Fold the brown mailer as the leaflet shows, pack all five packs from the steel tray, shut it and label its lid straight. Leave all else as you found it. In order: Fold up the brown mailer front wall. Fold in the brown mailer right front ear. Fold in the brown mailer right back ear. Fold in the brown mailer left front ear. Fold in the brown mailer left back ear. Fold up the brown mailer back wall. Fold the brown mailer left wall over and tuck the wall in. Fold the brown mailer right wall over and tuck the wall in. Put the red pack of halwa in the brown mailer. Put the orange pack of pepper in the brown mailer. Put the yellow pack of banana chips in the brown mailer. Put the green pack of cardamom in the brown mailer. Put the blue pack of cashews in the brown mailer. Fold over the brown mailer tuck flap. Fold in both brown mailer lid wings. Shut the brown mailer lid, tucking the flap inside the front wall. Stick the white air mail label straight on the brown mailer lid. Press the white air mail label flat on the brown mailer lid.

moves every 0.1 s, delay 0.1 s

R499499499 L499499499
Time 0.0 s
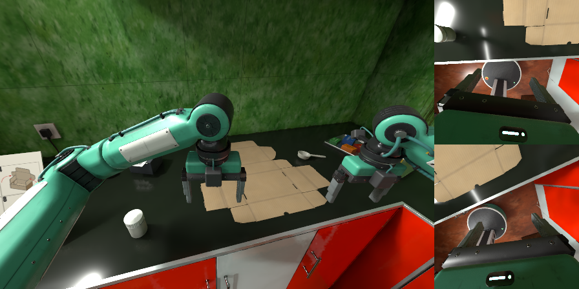C531 R591590325500600499600500501110e654574270 L500581320500600500600500500110e415566329 E499531

R499497499 L499497499
R499492499e499494502 L499493499e500494500
R499485499e500486501 L499486499e500488499
R499480498e499482501 L499480498e500482500
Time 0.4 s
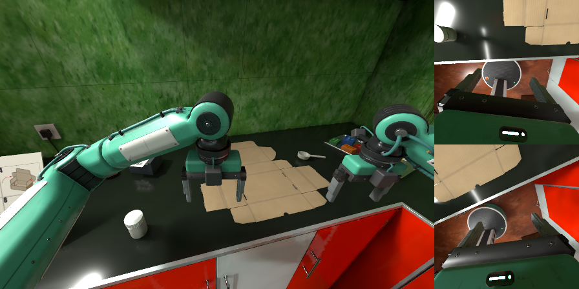C531 R591589325500600499600500501110e654573270 L499581320500600499600500500110e415566329 E499531

R499475498e499480502 L499476498e500478500
R499473499e499478503 L499473499e501477500
R499475499e499479503 L499475499e501478500
R499480499e499483502 L499481499e500482500
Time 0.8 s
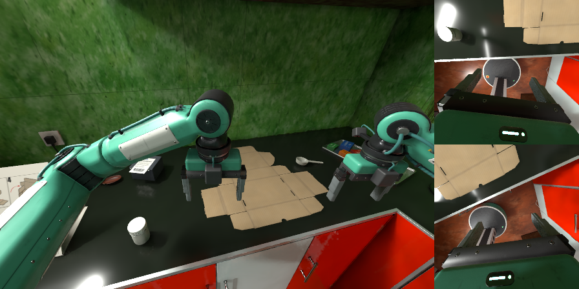C531 R591588325500600499600500501110e654573270 L500579320500600500600500500110e416565329 E499531

R499482499e499483501 L499483499e499483500
R499480499e499480501 L499480499e500481500
R499478499e499479501 L499478498e500480500
R499478499e499479501 L499478498e500480500
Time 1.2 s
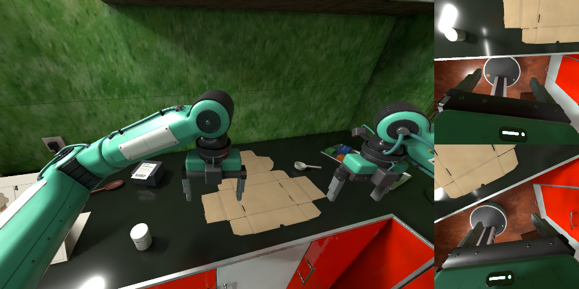C531 R591589325500600499600500501110e654574270 L500580320500600499600500500110e416565329 E499531

R498477499e499479502 L499477499e500479500
R498477499e499479502 L499477499e500479500
R499477499e499479501 L499478499e500479500
R499480498e500479500 L499480499e499480500
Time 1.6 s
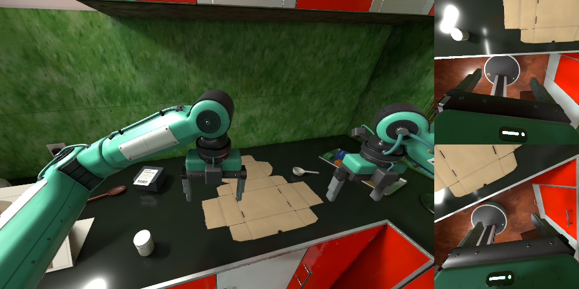C531 R591589325500600499600500501110e654574270 L500580320500600499600500500110e416566329 E499531

R499484498e500482499 L499485498e499484500
R499491499e499490501 L498492498e499493499
Re499497502 L498497499e499499499
hold
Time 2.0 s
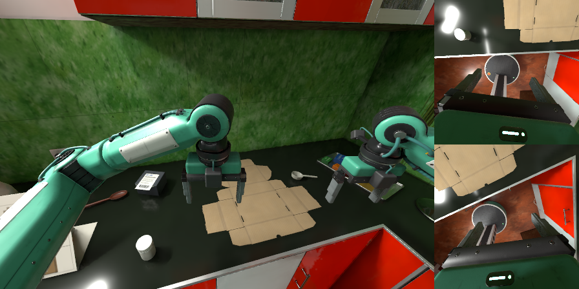C531 R591590325500600499600500501110e654574270 L499581320500600500600500500110e415566329 E499531

hold
hold
R499498498
R498499498
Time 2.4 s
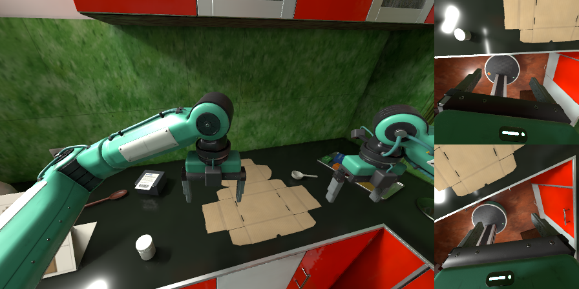C531 R591590325500600499600500501110e654574270 L499581319500600499600500500110e415566329 E499531

R495502496499502503500
R491506493496506507500
R486511490493510511500e504499490
R479513486490515516500e507497483
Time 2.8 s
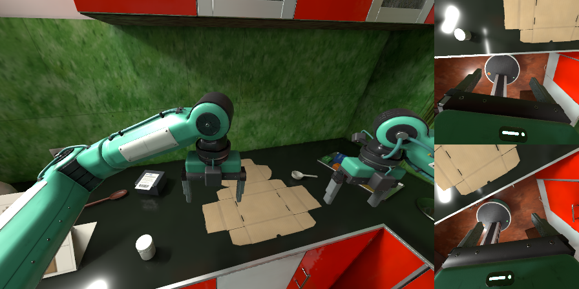C531 R588593323490599494599510492110e655574267 L499581319500600499600500500110e415566329 E499531

R473513482486521520500e507498481
R470510480481527523500e508497477
R468505481476532525500e508496474 L499499499
R468498486472538526500e508493471
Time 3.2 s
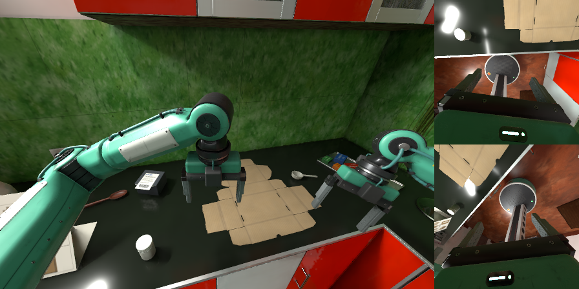C531 R575598315452585479580532449110e659572256 L499581320500600499600500500110e415566329 E499531

R472492494467543526500e508489469
R479487503463546526500
R488486514460547525500
R499488523458547523500
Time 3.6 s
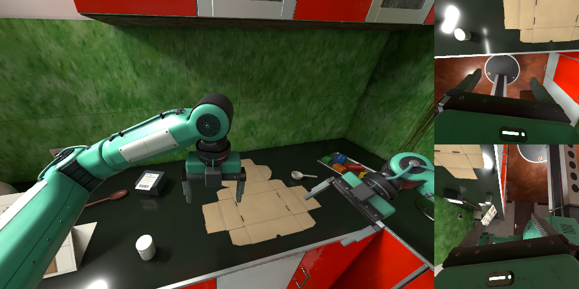C531 R566594317413549489516507401110e661566242 L499581320500600499600500500110e415566329 E499531

R510492530459545522500
R519497532461542520500
R526503531465538518500
R528507526470533515500
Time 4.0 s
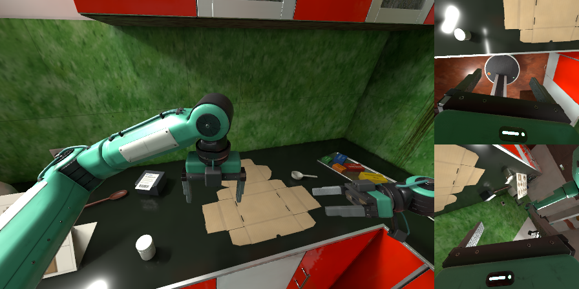C531 R574593330407525527463447424110e662559232 L499581320500600500600500500110e415566329 E499531

R527508520475527512500
R521507513483520508500
R513505508490512505500
R505502502496505502500
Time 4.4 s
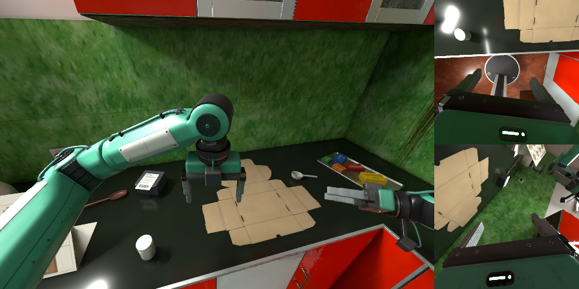C531 R583597337416524548453424456110e662555228 L499581320500600500600500500110e415566329 E499531

hold
hold
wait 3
R498498498
hold
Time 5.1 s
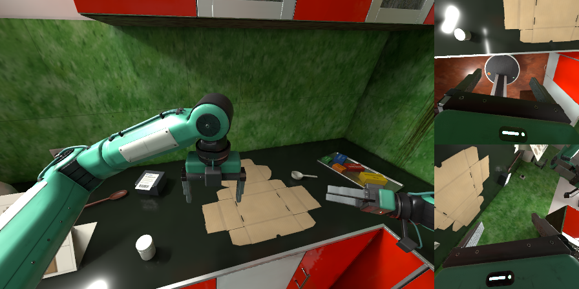C531 R584597337416524549453423457110e661555227 L499581320500600499600500500110e415566329 E499531

R498498498
hold
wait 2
R499496502498502502500
R499492507493508507500
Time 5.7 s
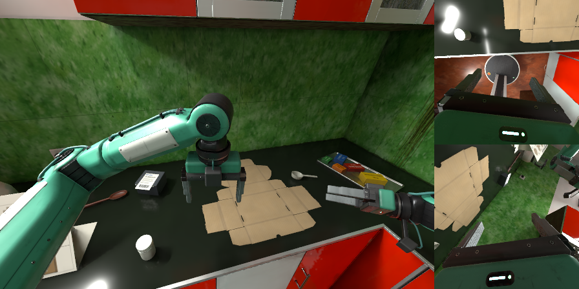C531 R583596337416524549453423457110e661554227 L499581320500600500600500500110e415566329 E499531

R500487513488514513500
R502484518482519519500
R505484521477524524500
R508488521472528529500
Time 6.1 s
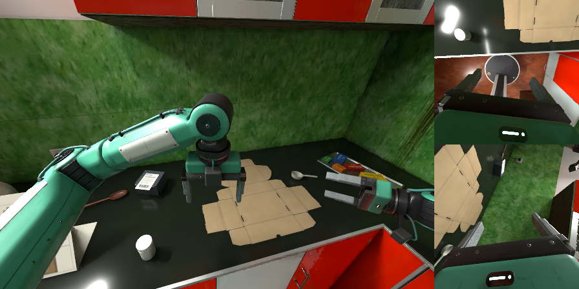C531 R584591344425518564466407487110e661554227 L499581320500600500600500500110e415566329 E499531

R511494517467530532500
R512503511465530534500
R512511504464529533500
R509517497465528531500
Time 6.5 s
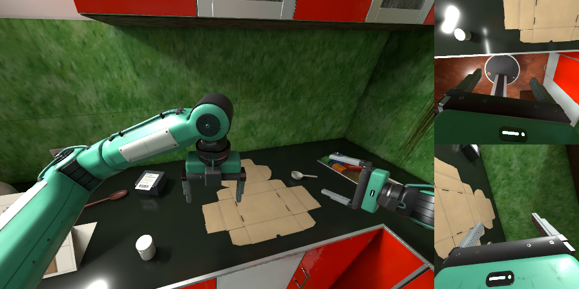C531 R590591351449525582521411540110e661554227 L499581320500600500600500500110e415566329 E499531

R506522489467526528500
R502521485471522524500
R500519483475518518500
R498514485481513512500
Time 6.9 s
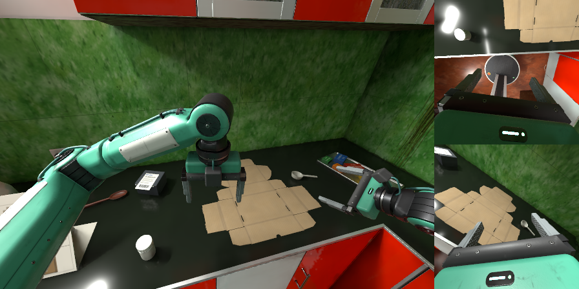C531 R592600347465548581569455557110e661554226 L499581320500600500600500500110e415566329 E499531

R498508490489507507500
R498503495496503503500
hold
hold
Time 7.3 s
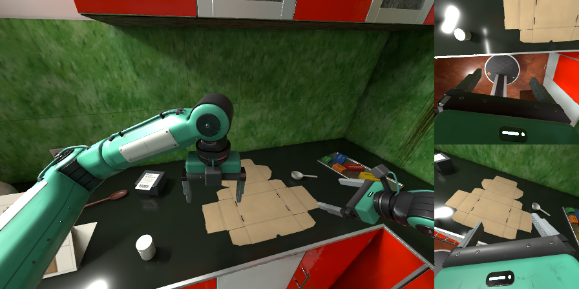C531 R592604343469556576578470554110e661554226 L499581320500600499600500500110e415566329 E499531

E499500
E486500
E461501
E428502
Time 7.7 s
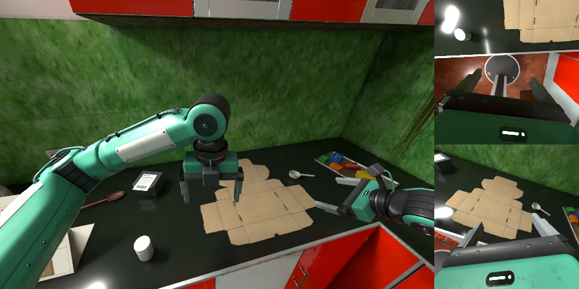C531 R585603349464556575575470559110e661554236 L494581320500600500600500506110e409566324 E496531

E397503
E372504
E358504
E355505
